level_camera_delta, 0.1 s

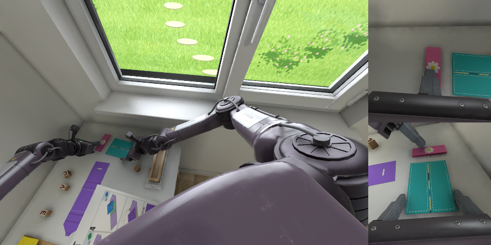R -293 696 328, -74 64 20, 27 0 96, 99. L -462 683 358, 16 81 57, 96 0 -27, 0. Base. Camera 1473, 0 81 59, 100 0 0

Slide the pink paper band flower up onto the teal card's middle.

R493500509500498500496 L500500500 B500500500
